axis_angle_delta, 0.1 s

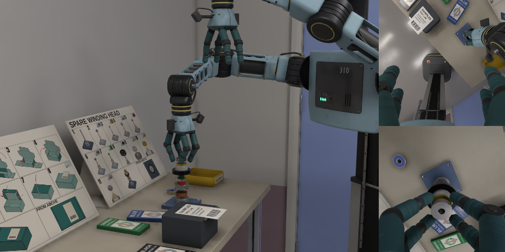R 529 -218 156, 0 0 -100, -30 95 0, 21, tips 18 -19 131, 19 18 131, -19 19 131, -19 -19 131. L 470 -72 458, 0 0 -100, 0 -100 0, 112, tips 19 66 131, 19 -66 131, -19 -66 131, -19 66 131. Base. Camera 1129 1090 498, -43 -89 -17, -90 43 -1

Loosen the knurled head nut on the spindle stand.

right position: 0.0 -0.1 0.0; rotation: 0.00 0.00 -1.00 39.5; gripper: 2.1; thumb: 0.0 0.0 0.0; index: 0.0 0.1 0.0; middle: 0.0 0.0 0.0; ring: 0.0 -0.1 0.1
left position: 0.0 0.0 0.0
base: 0.0 0.0 0.0
